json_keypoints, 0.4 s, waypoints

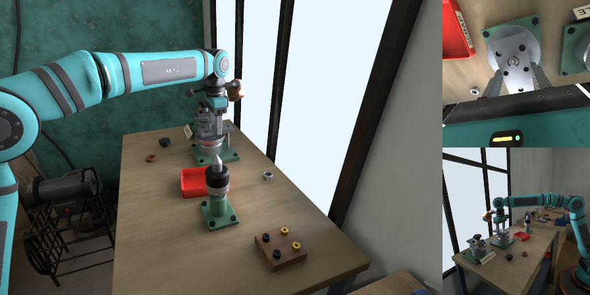R 506 651 94, 0 0 -100, -42 91 0, 58. Camera 602 -98 437, -9 87 -49, 100 9 -1
{"arm": {"points": [506.4, 650.9, 214.1, 522.6, 615.3, 94.1, 489.9, 685.8, 94.0]}}

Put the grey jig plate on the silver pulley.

{"arm": {"points": [506.5, 651.1, 206.1, 520.6, 619.9, 86.2, 491.9, 681.1, 85.9]}}
